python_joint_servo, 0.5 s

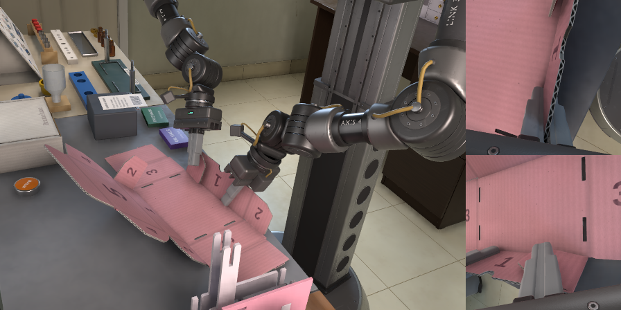R joints 33 34 -98 104 1 -43 97, 369 -72 53, 40 45 -80, 18 -89 -41, 0. L joints 39 25 -103 96 -16 -47 28, 361 50 17, 29 -34 -89, -95 1 -31, 3. Torso joints 898. Base. Camera 962 666 668, -59 -61 -53, -76 65 10
right.servo_j([0.576, 0.586, -1.705, 1.811, 0.018, -0.754, 1.693])
right.gripper.move(0.000)
left.servo_j([0.688, 0.430, -1.790, 1.676, -0.282, -0.812, 0.482])
left.gripper.move(0.003)
torso.move(0.898)
base.move(0.000, 0.000, 0.000)

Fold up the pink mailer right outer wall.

right.servo_j([0.598, 0.754, -1.704, 2.070, 0.088, -0.930, 1.605])
left.servo_j([0.686, 0.434, -1.790, 1.675, -0.279, -0.799, 0.481])
left.gripper.move(0.000)
torso.move(0.897)
